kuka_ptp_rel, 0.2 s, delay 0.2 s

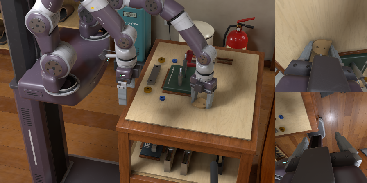R joints -3 -13 29 125 0 40 3, 299 -175 194, -1 0 -100, 0 -100 0, 94. L joints -16 52 20 63 0 44 -96, 542 54 21, -1 0 -100, -93 36 0, 57. Torso joints 683. Base. Camera 659 -1408 1162, -20 77 -60, 97 25 -1

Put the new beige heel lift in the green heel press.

R: PTP_REL {A1 0.00, A2 -0.05, A3 0.01, A4 0.05, A5 0.00, A6 -0.02, A7 0.00}
L: PTP_REL {A1 -0.09, A2 -1.04, A3 -0.23, A4 0.45, A5 -0.01, A6 0.81, A7 0.11}
L: GRIP(46.9)
